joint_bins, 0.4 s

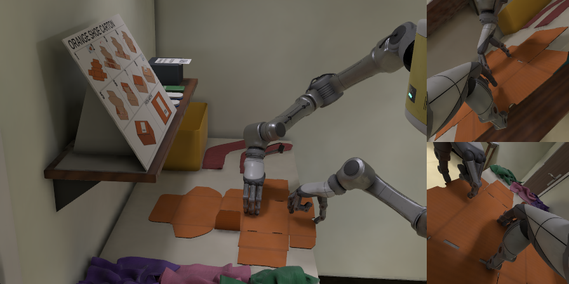R joints 31 48 -56 101 76 -47 -41, 536 -181 17, 2 2 -100, 15 99 2, 96, tips 10 -4 134, 25 109 135, 7 108 135, -11 109 131. L joints -3 4 -64 100 -39 -62 53, 392 -97 19, 20 -7 -98, -93 30 -22, 45, tips 12 -7 129, 16 -89 129, 7 -47 80, -10 -44 71. Torso joints 850. Base. Camera 673 1338 803, 0 -94 -35, -100 -1 1

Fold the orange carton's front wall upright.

128 128 127 129 129 128 124 255 128 127 128 128 128 128 128 129 128 128 128 128 129 127 128 133 130 123 123 71 129 125 128 128 128 128 128 128 128 128 128 128 128 128 128 128
